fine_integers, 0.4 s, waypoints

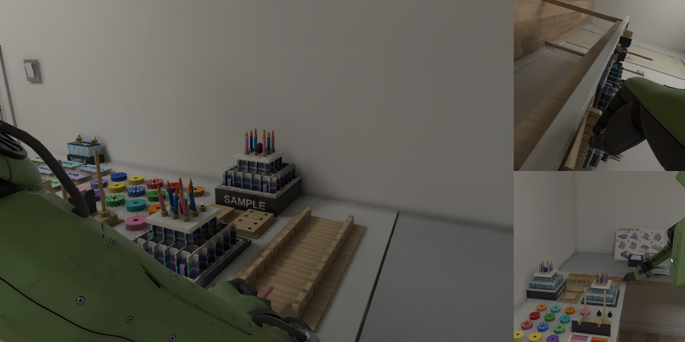R 319 -550 27, 94 -1 -34, 2 100 2, 0, tips 15 37 125, 16 55 126, 7 44 66, -10 41 59. Base. Camera -85 -731 367, 87 39 -29, 41 -91 0
31860,-55031,2717,309,19215,54,0,1470,3704,12474,1601,5516,12630,659,4398,6635,-988,4131,5913,0,0,0

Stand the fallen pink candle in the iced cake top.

37440,-53281,6391,2738,22705,2176,0,1584,4517,12247,1709,4714,12383,656,4397,6622,-986,4133,5904,0,0,-2
